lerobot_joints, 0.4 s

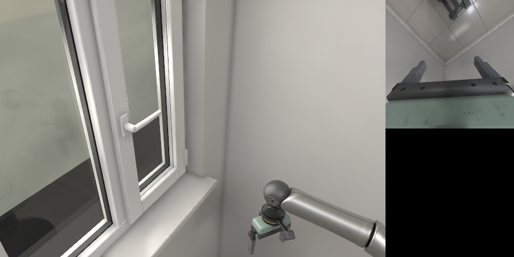R joints 92 35 93 88 -35 93 -146, 429 -238 983, 1 0 -100, 56 83 0, 110. Torso joints 291. Base. Camera 281 430 1829, 46 -71 -53, -84 -54 0
{"j1.pos": 91.7, "j2.pos": 34.9, "j3.pos": 93.3, "j4.pos": 88.3, "j5.pos": -34.9, "j6.pos": 93.0, "j7.pos": -145.6, "grip.pos": 100, "t1.pos": 291.4, "forward.pos": 0.0, "left.pos": 0.0, "turn_left.pos": 0.0}

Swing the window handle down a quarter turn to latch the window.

{"j1.pos": 91.7, "j2.pos": 34.9, "j3.pos": 93.3, "j4.pos": 88.3, "j5.pos": -34.9, "j6.pos": 93.0, "j7.pos": -145.6, "grip.pos": 100, "t1.pos": 291.4, "forward.pos": 87.8, "left.pos": 0.0, "turn_left.pos": 0.0}
